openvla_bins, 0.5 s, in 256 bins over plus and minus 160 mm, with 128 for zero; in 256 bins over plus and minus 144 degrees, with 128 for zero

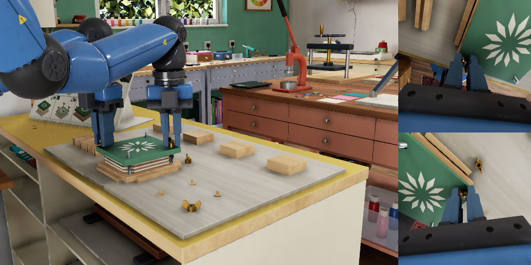R -59 16 884, 2 97 26, 100 -3 2, 14. L -211 15 901, 2 97 26, 76 15 -63, 14. Base. Camera 1163, -2 -97 -25

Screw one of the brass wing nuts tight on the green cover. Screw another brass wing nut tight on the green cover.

128 128 128 128 144 132 29 129 128 128 128 144 132 29 128 128 128
